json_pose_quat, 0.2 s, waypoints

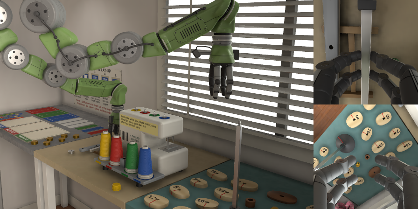R 464 -587 391, 0 0 -100, 66 75 0, 30, tips 19 -23 147, 18 23 146, -18 23 146, -18 -23 146. L 574 81 43, 1 0 -100, 6 -100 0, 7, tips 18 11 145, 18 -12 146, -18 -12 146, -18 11 146. Base. Camera -457 -1275 606, 67 71 -22, 73 -69 1
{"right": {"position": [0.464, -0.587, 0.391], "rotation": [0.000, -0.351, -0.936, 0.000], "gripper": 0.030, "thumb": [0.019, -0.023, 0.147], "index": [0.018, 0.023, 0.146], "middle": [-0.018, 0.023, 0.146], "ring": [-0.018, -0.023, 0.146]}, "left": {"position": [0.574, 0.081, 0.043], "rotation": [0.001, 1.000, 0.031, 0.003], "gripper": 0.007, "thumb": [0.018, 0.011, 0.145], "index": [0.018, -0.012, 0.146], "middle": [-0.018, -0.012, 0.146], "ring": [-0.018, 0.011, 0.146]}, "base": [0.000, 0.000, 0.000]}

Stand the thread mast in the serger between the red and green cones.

{"right": {"middle": [-0.018, 0.022, 0.146]}, "left": {"position": [0.563, 0.077, 0.074], "rotation": [0.005, 0.999, 0.031, 0.024], "gripper": 0.000, "thumb": [0.018, -0.018, 0.127], "index": [0.018, 0.029, 0.116], "middle": [-0.018, 0.029, 0.116], "ring": [-0.018, -0.030, 0.116]}}
